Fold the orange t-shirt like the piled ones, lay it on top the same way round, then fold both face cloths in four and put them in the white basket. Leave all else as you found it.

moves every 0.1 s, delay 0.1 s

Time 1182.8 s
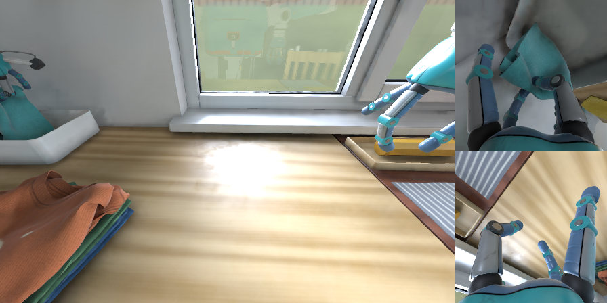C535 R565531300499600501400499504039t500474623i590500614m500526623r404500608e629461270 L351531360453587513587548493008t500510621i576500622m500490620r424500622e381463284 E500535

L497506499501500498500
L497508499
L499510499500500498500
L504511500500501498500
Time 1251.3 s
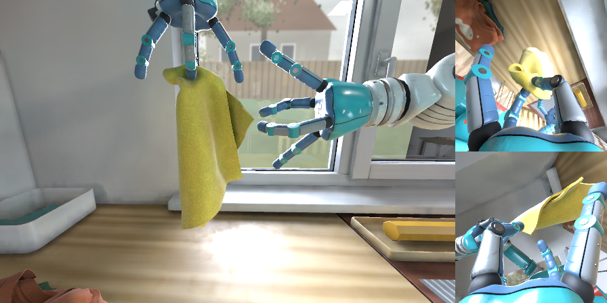C512 R515501318405514529479542412034t500476623i595500610m500524623r406500610e630497266 L487483320500600499487501599003t500509621i575500622m500493619r425500622e422440290 E500512

R487501504
R487501504
R489500502
R490500502
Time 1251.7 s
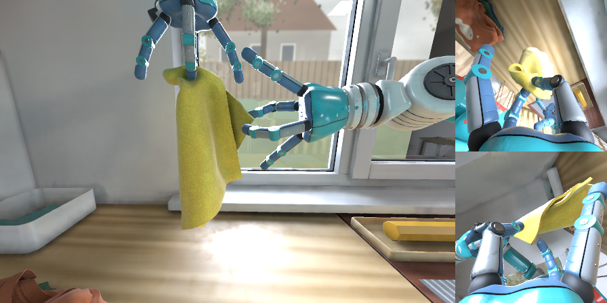C512 R510502320405514529479542412034t500476623i595500610m500524623r406500610e626494272 L486483320500600499487501599003t500509621i575500622m500493619r425500622e422440290 E500512

R493500502
R495499501
R497499500
hold
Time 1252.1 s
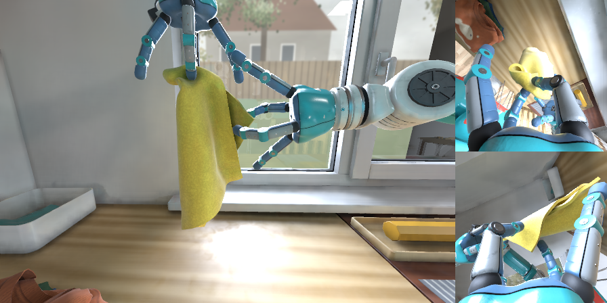C512 R507502321405514529479542412034t500476623i595500610m500524623r406500610e623491275 L487483320500600499487501599003t500509621i575500622m500493619r425500622e422440290 E500512

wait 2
Rt500502499m500498499r498500498
Rt500509497i499500500m500488496r500500499
Rt500503499i501500499m500496499r498500498
Rt500508497i499500500m500488495r499500499
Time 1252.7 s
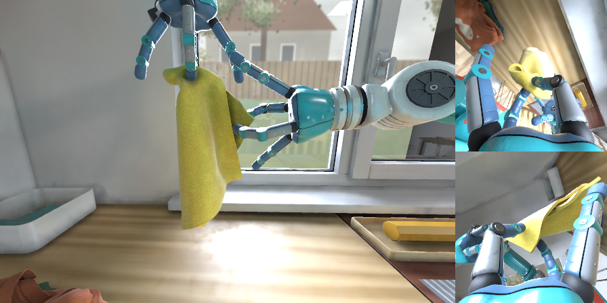C512 R507502321405514529479542412024t500481621i594500611m500518621r407500611e623491275 L487483320500600499487501599003t500509621i575500622m500493619r425500622e422440290 E500512

Rt500500501i503500497m500500501r497500497
Rt500506498i501500499m500492497r499500499
Rt500496502i504500496m500505503r496500497
Rt500503499i503500497m500496499r497500498
Rt500498502i504500496m500504503r496500496
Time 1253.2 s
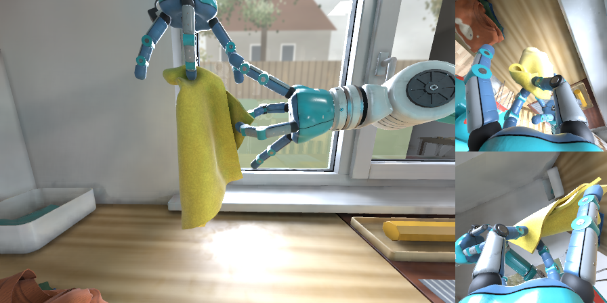C512 R507502321405514529479542412015t500484621i592500612m500513620r408500612e623491275 L487483320500600499487501599003t500509621i575500622m500493619r425500622e422440290 E500512

Rt500502500i504500497m500498500r498500498
Rt500508496i502500499m500488494r502500501
Rt500501500i504500497m500499500r499500499
Rt500505498i500500499m500492497r502500502
